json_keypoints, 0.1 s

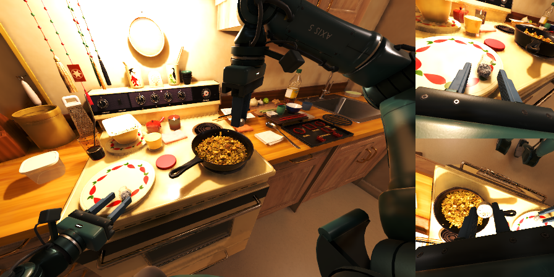R 382 -212 280, 1 0 -100, -56 83 0, 28. L 439 139 41, 81 -55 -22, -56 -83 0, 50. Base. Head -20 34. Camera 113 -30 433, 78 -28 -56, -34 -94 0
{"right": {"points": [380.7, -212.0, 399.6, 395.1, -231.6, 279.7, 368.4, -191.9, 279.5]}, "left": {"points": [342.2, 205.2, 67.1, 419.3, 110.3, 40.9, 458.9, 168.3, 41.2]}, "base": [0.0, 0.0, 0.000], "head": [-0.350, 0.593]}

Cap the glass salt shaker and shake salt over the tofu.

{"right": {"points": [380.7, -212.1, 399.6, 392.5, -228.0, 279.6, 370.7, -195.7, 279.5]}, "left": {"points": [354.6, 195.2, 62.2, 431.7, 100.4, 35.9, 471.2, 158.5, 36.2]}, "base": [0.1, 0.0, 0.000]}
